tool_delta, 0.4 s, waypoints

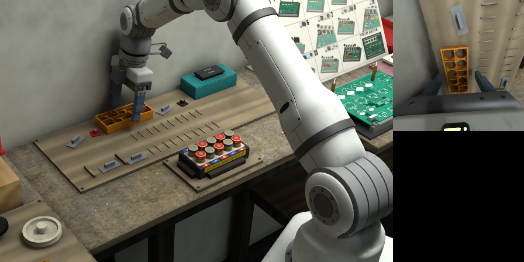R -132 809 1271, -14 98 -11, 62 0 -79, 79. Camera 848, 3 56 83, 100 -5 0

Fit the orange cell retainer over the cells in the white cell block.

R502500514501500501500
